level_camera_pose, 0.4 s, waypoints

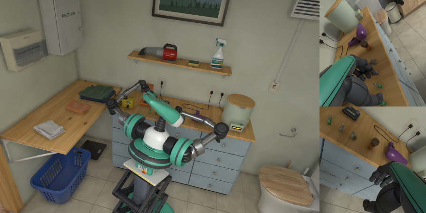R 240 1020 1407, 0 100 0, 38 0 93, 43, tips 14 18 124, 21 76 126, 4 76 125, -13 77 122, -28 79 109. L 31 1005 1678, 0 100 1, -100 0 8, 44, tips 15 -18 125, 21 -76 125, 4 -76 125, -12 -77 121, -28 -78 109. Base. Camera 2011, 5 52 85, 99 -10 0
R560755602500600500538500593043t500500500i500500500m500500500r500500500l500500500 L508751670500600501400500508044t500500500i500500500m500500500r500500500l500500500 B500500500

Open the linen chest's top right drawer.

R560755602500600501538499593043i500499500r500499500 L507751670501600501400500508043 B478476440
